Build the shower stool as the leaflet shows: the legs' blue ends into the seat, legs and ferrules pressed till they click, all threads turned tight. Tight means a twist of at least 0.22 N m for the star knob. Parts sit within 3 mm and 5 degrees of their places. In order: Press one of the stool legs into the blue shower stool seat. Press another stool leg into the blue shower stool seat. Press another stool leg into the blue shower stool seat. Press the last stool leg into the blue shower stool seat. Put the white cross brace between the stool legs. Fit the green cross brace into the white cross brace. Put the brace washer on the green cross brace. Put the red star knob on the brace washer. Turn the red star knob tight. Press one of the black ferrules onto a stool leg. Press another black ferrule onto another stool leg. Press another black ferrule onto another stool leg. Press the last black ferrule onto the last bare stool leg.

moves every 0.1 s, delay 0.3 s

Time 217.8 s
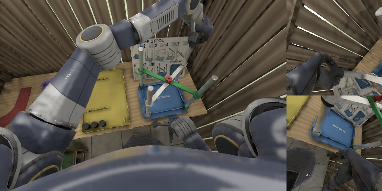C563 R538659275502592460517539591096t515488623i521606624m504606625r487607622l472604602e570604202 L564591371505594535400506496028t515476624i524433625m506433625r490457557l478458552e471553314 E494564

L499518499
L499518500
L499517500
hold
hold
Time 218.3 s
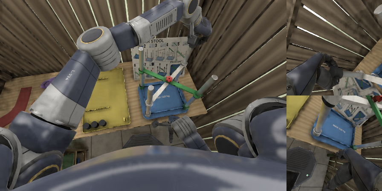C563 R539659276502592460517539591096t515488623i521606624m504606625r487607622l472604602e571605203 L565592372506593536400508496027t512476624i525434625m505432625r490457556l478458551e471554316 E494564

L499508500e501499500
L499501500t506471490i497514496m500516494e501495499
L499500500t502490498i499505499m500506498
Lt499501500i500499500m500499500
L499501499t499501500i500498500m500498500
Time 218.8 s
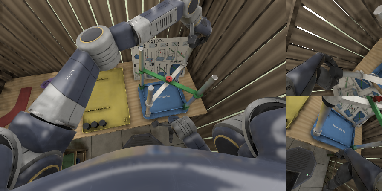C563 R539659275502592460517539591096t515488623i521606624m504606625r487607622l472604602e571605203 L565592372505593535400507496027t511476624i525434625m506432625r490457556l478458551e471554316 E494564

Lt499502500i500497500m500497500
Lt500503500i500496500m500496500
Lt502511500i500487500m500488500r500502503l500502504
Lt503509500i499489500m500490500r500502506l500501503
Lt503506500r500501504l501502506
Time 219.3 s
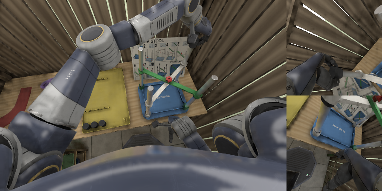C563 R538659275502592460517539591096t515488623i521606624m504606625r487607622l472604602e570604202 L564592371504594535400506496034t511479624i525431625m506430625r490457556l478458551e471553315 E494564

Lt502501500r500500502l501501504
L498497499m501500500r500500502l500500503
L498487499l500500502
L498476498r500500502l500500502
L493472497r500500502
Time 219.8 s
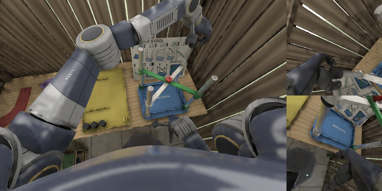C563 R538659275502592460517539591096t515488623i521606624m504606625r487607622l472604602e570604202 L564592371504594535400506496054t514488624i524420625m506419625r490459561l479461557e471553315 E494564

L485473496r500500502
L471482494r500500502
L460493491e454496510
L457499491r500501501
L462500492l500500501
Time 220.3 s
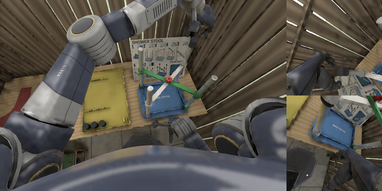C563 R538659275502592460517539591096t515488623i521606624m504606625r487607622l472604602e570604202 L560580371505594535400506496053t514488624i524420625m507419625r490459564l478461559e468548315 E494564

L472501493
L481500494
L490499496
hold
L499500499
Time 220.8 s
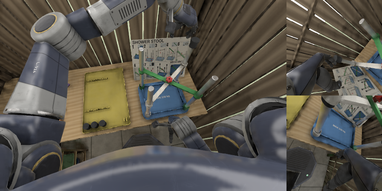C563 R539659275502592460517539591096t515488623i521606624m504606625r487607622l472604602e571604202 L542580367505594535400507496053t514488624i524420625m507419625r490460566l478461560e446548318 E494564

hold
B499501501
B494506511
B485515528
B476523545
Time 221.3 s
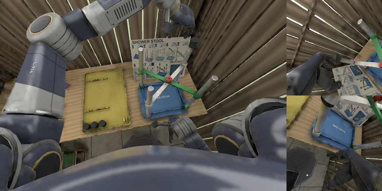C563 R538659275502592460517539591096t515488623i521606624m504606625r487607622l472604602e570604202 L540580367505594535400506496053t514488624i524420625m507419625r490460566l478461560e443548318 E494564

B471528554
B471528554
B475524546
B484515530
hold
